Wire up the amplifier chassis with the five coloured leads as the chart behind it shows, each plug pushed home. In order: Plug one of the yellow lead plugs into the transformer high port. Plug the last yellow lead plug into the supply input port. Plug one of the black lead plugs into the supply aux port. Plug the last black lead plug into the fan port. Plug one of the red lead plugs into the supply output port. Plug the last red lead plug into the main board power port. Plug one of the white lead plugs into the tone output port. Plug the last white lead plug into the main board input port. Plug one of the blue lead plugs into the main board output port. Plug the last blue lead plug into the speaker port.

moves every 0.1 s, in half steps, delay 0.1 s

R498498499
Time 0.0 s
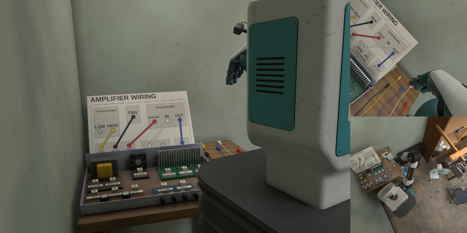C512 R555525497500600500452500588096t515488623i521606624m504606625r487607622l472604602e623432437

B498499503
B492496512
B483492524
R504494493 B474488535
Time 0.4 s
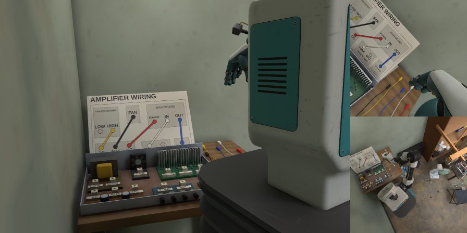C512 R554525496500600500450500587096t515488623i521606624m504606625r487607622l472604602e623432437

B467484546
B461481554
B456478562
B454477566
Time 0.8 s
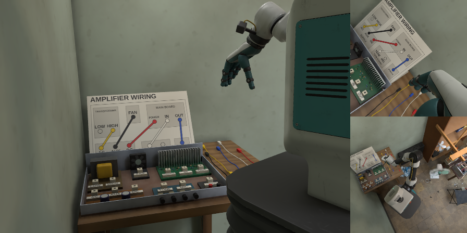C512 R550525485500600500438500579096t515488623i521606624m504606625r487607622l472604602e627432436

B452475571
B452475569
B452475568
B455477564
